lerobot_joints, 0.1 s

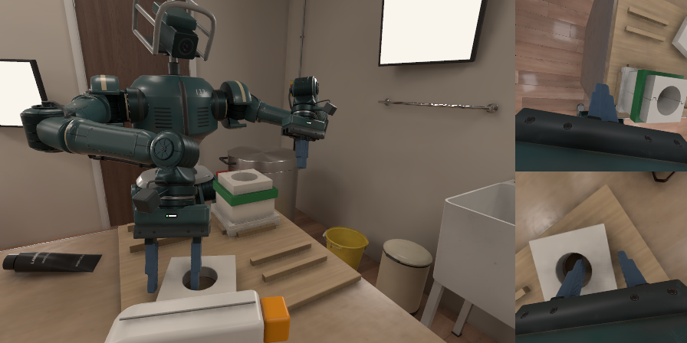R joints 85 19 -89 63 -114 79 69, 649 -144 936, 35 -14 -93, -38 -93 0, 54. L joints 65 55 -46 114 -102 94 48, 476 225 1044, 34 -23 -91, -9 -97 21, 0. Torso joints 393. Base. Camera 1005 -193 1230, -84 45 -30, 47 88 3
{"right_j1.pos": 85.4, "right_j2.pos": 18.8, "right_j3.pos": -89.3, "right_j4.pos": 63.2, "right_j5.pos": -114.1, "right_j6.pos": 79.0, "right_j7.pos": 69.0, "right_grip.pos": 49, "left_j1.pos": 65.0, "left_j2.pos": 54.7, "left_j3.pos": -45.6, "left_j4.pos": 114.1, "left_j5.pos": -101.7, "left_j6.pos": 94.2, "left_j7.pos": 47.9, "left_grip.pos": 0, "t1.pos": 393.0, "forward.pos": 0.0, "left.pos": 0.0, "turn_left.pos": 0.0}

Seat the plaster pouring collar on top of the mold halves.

{"right_j1.pos": 85.4, "right_j2.pos": 18.8, "right_j3.pos": -89.3, "right_j4.pos": 63.2, "right_j5.pos": -114.0, "right_j6.pos": 79.0, "right_j7.pos": 69.0, "right_grip.pos": 14, "left_j1.pos": 65.0, "left_j2.pos": 54.7, "left_j3.pos": -45.6, "left_j4.pos": 114.1, "left_j5.pos": -101.7, "left_j6.pos": 94.2, "left_j7.pos": 47.9, "left_grip.pos": 0, "t1.pos": 393.0, "forward.pos": 0.0, "left.pos": 0.0, "turn_left.pos": 0.0}
